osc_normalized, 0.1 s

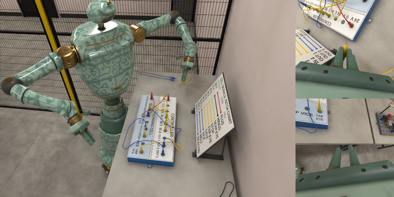R 479 -347 187, 68 18 -71, 66 -55 50, 22. L 380 380 174, 28 -54 -79, -75 39 -53, 11. Base. Camera 1154 -482 1024, -60 44 -67, 60 80 -2

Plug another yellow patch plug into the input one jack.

[0.000, 0.000, 0.000, 0.000, 0.000, 0.000, 0.61, 0.018, -0.070, 0.010, 0.049, -0.102, -0.146, 1.00, 0.000, 0.000, 0.000]
